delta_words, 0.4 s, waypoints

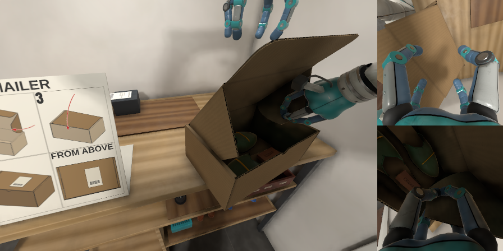R 261 193 316, -23 78 58, 78 -21 59, 0, tips 0 -7 121, 8 0 122, 0 7 122, -7 0 122. L 121 12 332, -2 100 -2, -70 0 71, 81, tips 0 47 124, 46 0 123, 0 -47 124, -47 0 123. Base. Head 24 36. Camera 1153, 0 59 81, 100 0 0

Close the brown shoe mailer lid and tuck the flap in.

R left 1 down 2 away 3 tipaway 0 close 1t500516488i472505477m500472477r528500477 L left 29 up 13 near 15 tipaway 7 ccw 8 tipleft 2 close 1i500500500m500500500r500500500 B500500500
